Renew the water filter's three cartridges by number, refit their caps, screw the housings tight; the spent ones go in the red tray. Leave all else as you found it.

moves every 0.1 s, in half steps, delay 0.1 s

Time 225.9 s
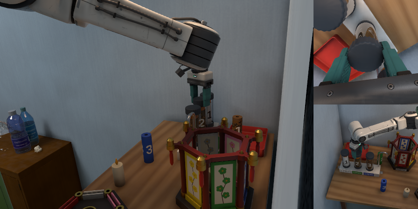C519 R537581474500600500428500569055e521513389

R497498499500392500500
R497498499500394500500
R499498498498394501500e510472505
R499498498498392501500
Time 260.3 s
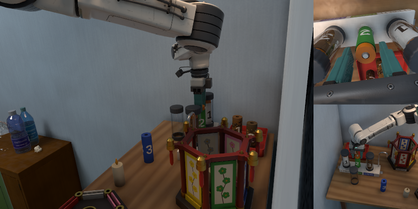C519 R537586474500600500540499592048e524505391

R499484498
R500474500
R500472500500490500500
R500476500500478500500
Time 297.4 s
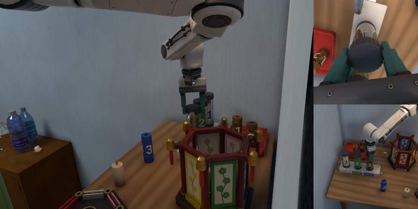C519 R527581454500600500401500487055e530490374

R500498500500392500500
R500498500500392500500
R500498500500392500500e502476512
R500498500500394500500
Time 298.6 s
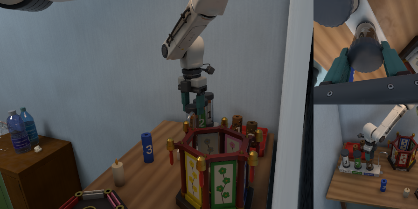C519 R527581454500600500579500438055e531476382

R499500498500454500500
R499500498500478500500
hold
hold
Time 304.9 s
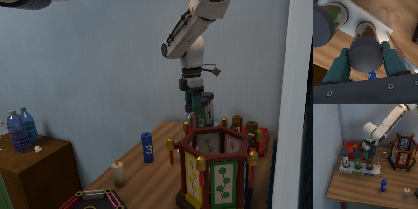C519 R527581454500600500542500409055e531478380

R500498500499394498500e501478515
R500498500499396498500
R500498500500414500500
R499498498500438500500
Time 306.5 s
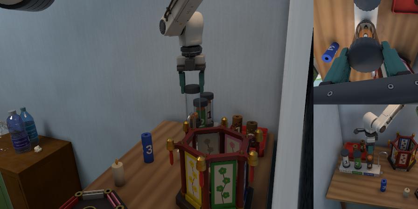C519 R527557454500600500597500474055e529457378

R498408501e487440485
R489430506e490460495
R477458514e498492501
R456494525e506526517
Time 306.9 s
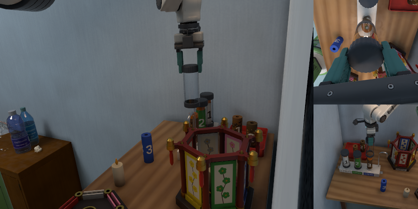C519 R524542455500600500597500474055e527449376

R438524535e506536536
R429550540e503540554
R430566538e500548563
R441580532e498556559
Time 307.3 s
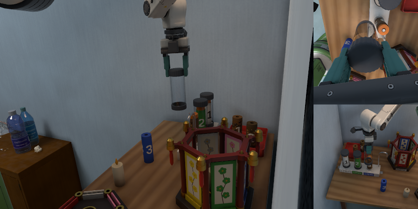C519 R511551463500600499597500474055e528458387

R454590526e499564547
R468598519e497570541
R482602510e499574528
R493602504e495574523
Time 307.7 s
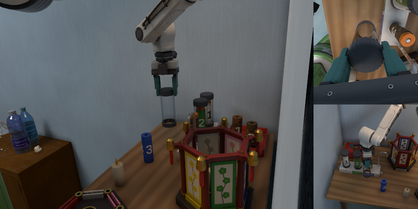C519 R503572468500600499597500474055e528473396

R498600501e494568515
R499580498
R499554498
R502534499
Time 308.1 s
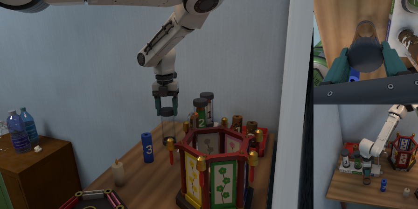C519 R503589468500600500597500474055e526485398

R500524500
R500510500
hold
hold
R500502500500500500514
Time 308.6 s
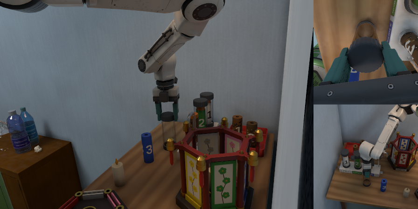C519 R503593468500600500597500474055e526487399

hold
hold
hold
hold
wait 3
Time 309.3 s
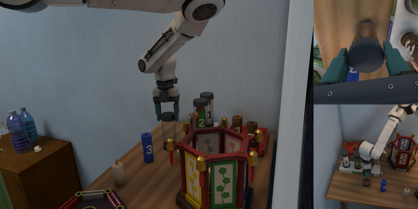C519 R503593468500600500597500474069e526488399

R500490500
R500478500
R500458500
R501434497e506448494
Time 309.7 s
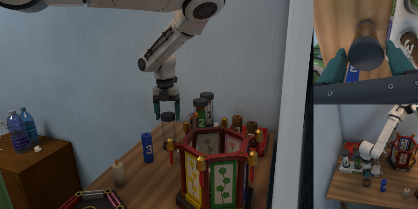C519 R503590468500600500597500474069e527485398

R516426491500500500478
R536438480
R558458466
R576474456
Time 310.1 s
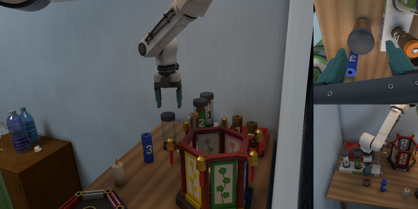C519 R508576464500600500597500474069e529474391

R580488455e509480451
R573502459e506486460
R551522470
R530544482
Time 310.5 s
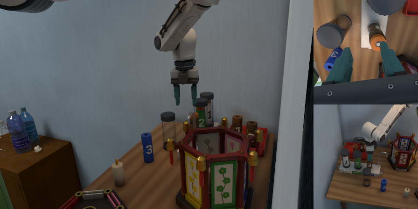C519 R524575456500600500597500474047e530472382

R512554492
R504546499
R500528500
hold
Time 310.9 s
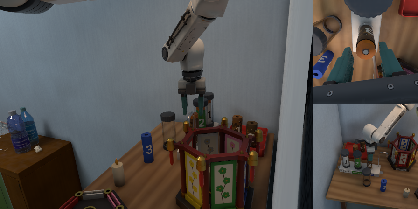C519 R527585454500600500597500474047e530479382

R498502501
hold
hold
R500498500500500500460
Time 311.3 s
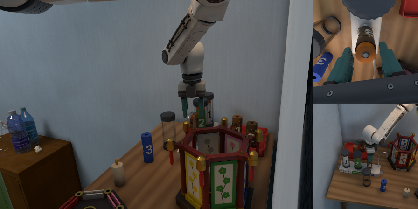C519 R527586454500600500597500474047e530480382

R500498500500500500460
R500498500500500500460
hold
R500500500500500500460
hold
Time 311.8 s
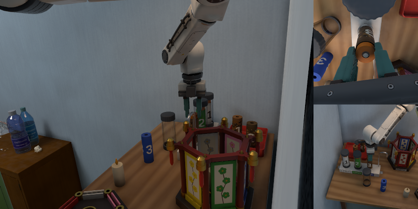C519 R527585454500600500597500474032e530480382

R500498500
R500486500
R498468501
R496444501
R491434505
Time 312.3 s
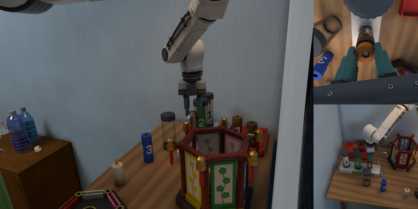C519 R526582454500600500597500474032e531476381

R473446513e497462511
R452468526e495476529
R427490541e492496547
R413508548e490516558
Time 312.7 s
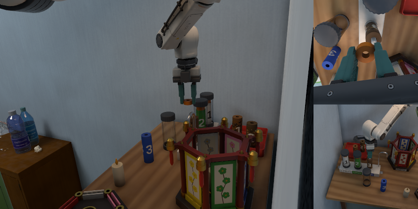C519 R519572458500600500597500474032e530471386

R420526545
R436538536
R463548521
R484548508e494536519
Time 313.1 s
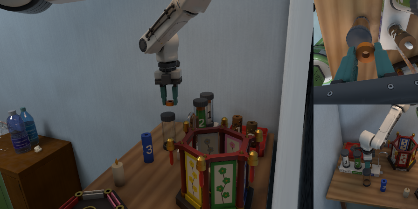C519 R504578467500600500597500474032e527478396

R496538501e496524512
R500526500
R500514500
hold
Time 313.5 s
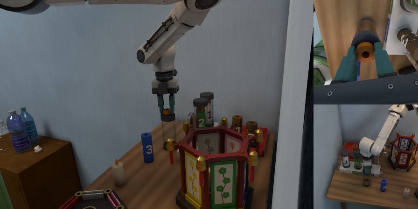C519 R503585468500600500597500474032e527482398

hold
R500502500500500500520
hold
hold
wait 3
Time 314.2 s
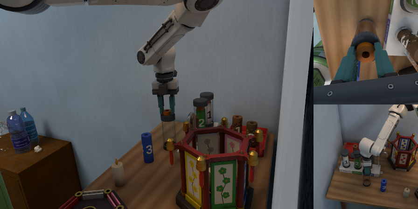C519 R503585468500600500597500474033e527482398

hold
hold
hold
hold
R500490500
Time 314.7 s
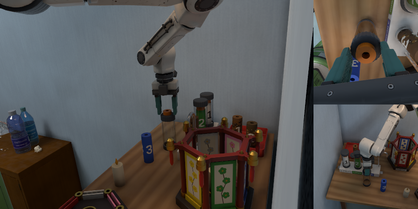C519 R503586468500600500597500474052e527483398

R500476500
R505458496
R512442492
R534444481
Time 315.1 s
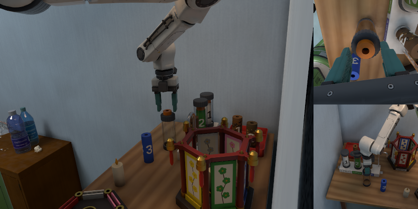C519 R504580467500600500597500474052e528477395

R560464465e512462452
R578484455e512474446
R586496453e510484446
R575516459e507502458
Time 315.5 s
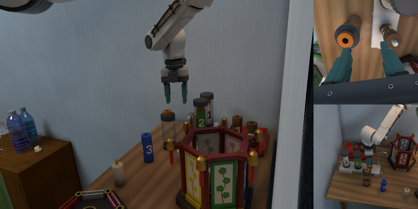C519 R517573460500600500597500474052e530471384

R551542470
R527560485
R508570493
R501564497
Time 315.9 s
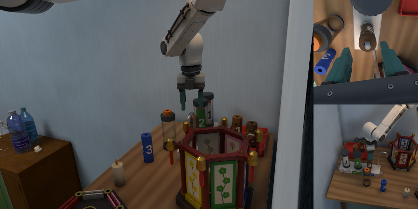C519 R527582454500600500597500474052e531479382

R500548500e497534509
R501530502e497516511
hold
hold
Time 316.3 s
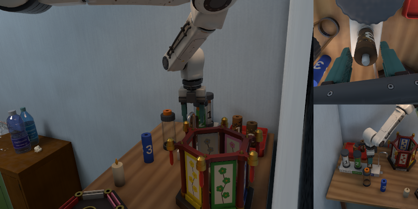C519 R527592454500600500597500474052e530484383

R500498500
hold
R500500500500500500460
R499498498500500500460
R499498498500500500460
hold
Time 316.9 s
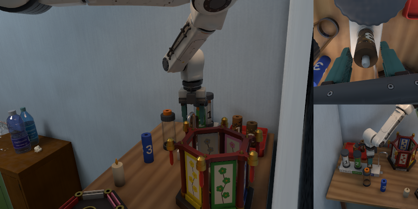C519 R527592454500600500597500474052e530484383

R500500500500500500460
R498500501500500500460
R498500501500500500490
R498500501500500500490
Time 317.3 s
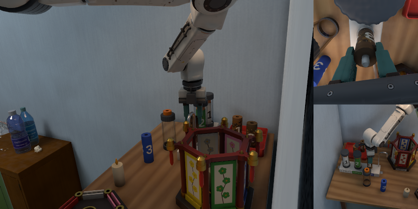C519 R527592454500600500597500474036e530484383

R498498501500500500490
R500488500
R500472500
R498448501
R499424503
R501394502
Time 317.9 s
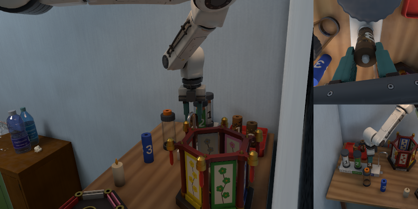C519 R526586454500600500597500474036e531479381

R501382502e500424487
R500382500e496422489
R500390500e494426487
R500402500500502500500e492438490
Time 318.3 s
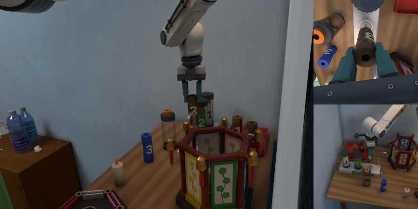C519 R527566454500600500597500474036e530464378

R501414502500508500500e492448494
R508436499500518500500e493462492
R522480497500528500500e496482495
R540516500500534500500e501508504
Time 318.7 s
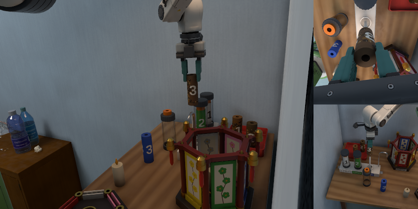C519 R528550454500600500594500466036e529456376

R555538501500536500500e505528509
R568554501500536500500e508546510
R576566500500538500500e508556516
R577570504500538500500e505558522
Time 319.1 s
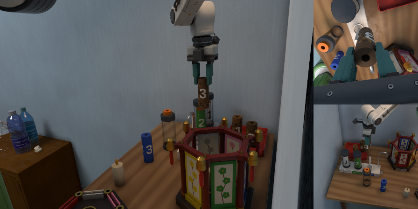C519 R541559454500600500582500442036e530464378

R577570504500538500500e502558525
R578570502499538498500
R574572501501536497500
R561580501501538497500e494570533
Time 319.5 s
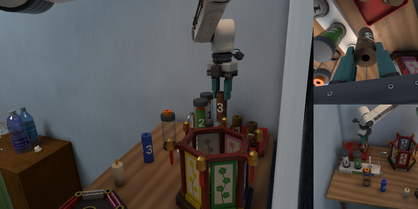C519 R557574455499600499562500422036e530478384

R547584501499538498500e488566540
R528578501499530498500e487562532
R511566501502518499500e489548525
R500556500502508499500e490540516
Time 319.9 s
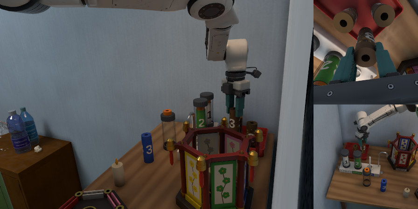C519 R566591455500600500542500409036e528491391

R500544500
R498534501
R500522500
R500512500
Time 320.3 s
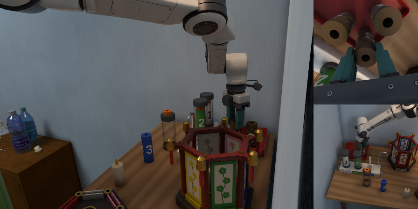C519 R566600455500600500540500408036e526497393

hold
hold
R498502501500500500513
hold
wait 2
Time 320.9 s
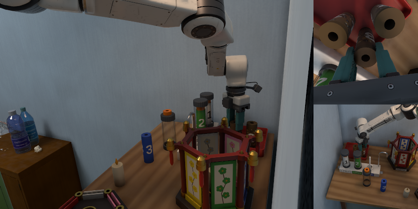C519 R566601455500600500540500408036e526497393

hold
hold
R500496500
R500484500
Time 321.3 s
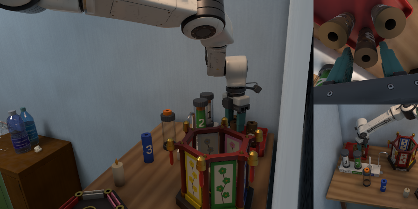C519 R566601455500600500540500408049e526498393

R500466500
R499438498e515452482
R495416497e518432477
R482402497e517424469
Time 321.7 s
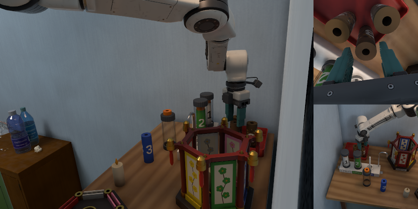C519 R566592455500600500540500408049e528488389

R465402497500500500505e513420464
R443414493
R423432490
R408456488e502448468
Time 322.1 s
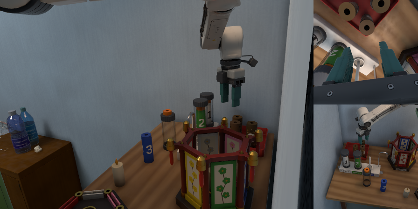C519 R557572454501600500540500408050e531472381

R397476488e499456479
R391490488e498466488
R393496487
R393498487
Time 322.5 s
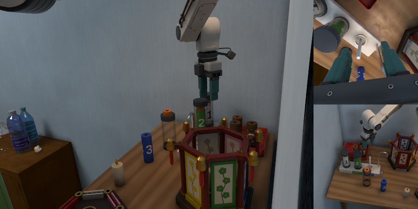C519 R535568451501600500540500408054e530465377

R393498487e497490505
R393498487e497492511
R393498487e499500511
R393498487e499508517
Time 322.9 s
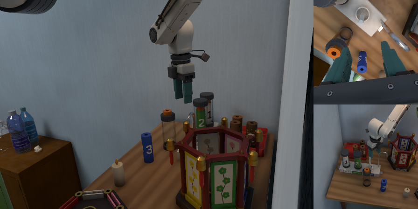C519 R512567449501600500540500408054e530463378

R393504487e499518523
R397520488e500534532
R408540488e498552539
R432562491
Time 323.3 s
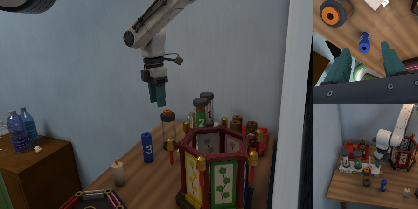C519 R490570446501600500540500408054e530470385

R456576495
R478566497
R491544499
R498520501
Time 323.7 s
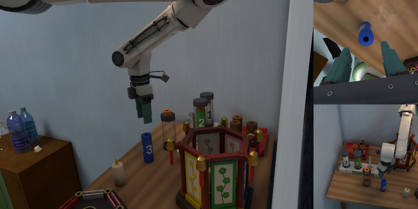C519 R481584445500600500540500408054e529483388

hold
hold
hold
R500508500
R499520498
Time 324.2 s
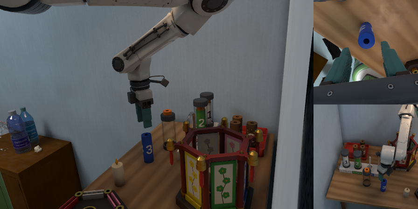C519 R481586445500600500540500408054e529485388

R499536498
R501548497e494534506
R502552499
R499550498
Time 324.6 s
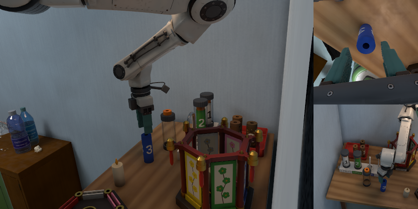C519 R482594445500600500540500408054e528491389

R499540498
R500526500e494536489
R500512500
hold
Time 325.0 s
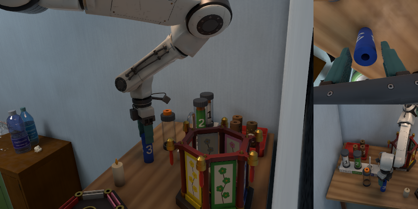C519 R481602445500600500540500408054e527498388

hold
R498500501500500500460
R498500501500500500460
R500500500500500500460
R500498500
hold
